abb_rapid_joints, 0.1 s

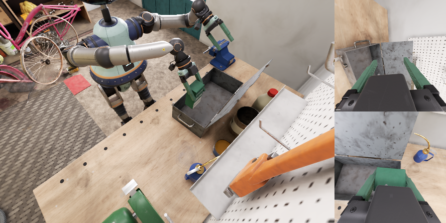R joints 114 -9 -103 51 86 -70 58, 626 75 248, 63 5 -77, 9 -100 0, 64. L joints 65 67 -27 114 57 -86 126, 530 378 316, 84 8 -53, 53 5 85, 78. Torso joints 343. Camera 889 -358 838, -41 37 -84, 68 74 -1
T_ROB_R: MoveAbsJ [113.9,-8.7,-102.9,51.2,85.8,-69.8,58.1], vmax, fine, tool0;
T_ROB_R: g_MoveTo 64.0;
T_ROB_L: MoveAbsJ [65.1,66.8,-27.3,114.4,57.4,-86.0,126.4], vmax, fine, tool0;
T_ROB_L: g_MoveTo 78.2;
Set_torso [342.7];

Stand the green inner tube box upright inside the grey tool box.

T_ROB_R: MoveAbsJ [113.1,-10.9,-102.4,48.3,85.2,-69.1,57.4], vmax, fine, tool0;
T_ROB_R: g_MoveTo 59.0;
T_ROB_L: MoveAbsJ [65.0,66.9,-27.2,114.5,57.4,-85.8,126.5], vmax, fine, tool0;
